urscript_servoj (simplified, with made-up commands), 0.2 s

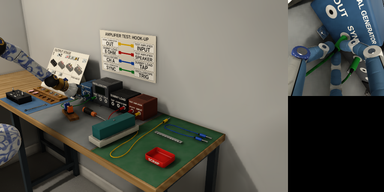R joints -62 55 -39 100 -10 -16 107, 651 322 44, 77 22 -60, 52 -76 40, 10, tips 0 -12 146, 14 8 146, -10 6 146. Torso joints 533. Base. Camera 110 -1204 631, 51 79 -35, 84 -55 -1
servoj([-1.0880, 0.9571, -0.6795, 1.7444, -0.1767, -0.2854, 1.8700])
rq_move(237)
set_thumb([0.000, -0.012, 0.146])
set_index([0.014, 0.008, 0.146])
set_middle([-0.010, 0.006, 0.146])
set_torso([0.533])
set_base([0.000, 0.000, 0.0000])

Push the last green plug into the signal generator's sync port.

servoj([-1.0872, 0.9569, -0.6787, 1.7430, -0.1773, -0.2838, 1.8700])
rq_move(255)
set_thumb([0.000, -0.007, 0.144])
set_index([0.005, 0.003, 0.142])
set_middle([-0.004, 0.002, 0.142])
set_base([0.000, 0.000, -0.0006])
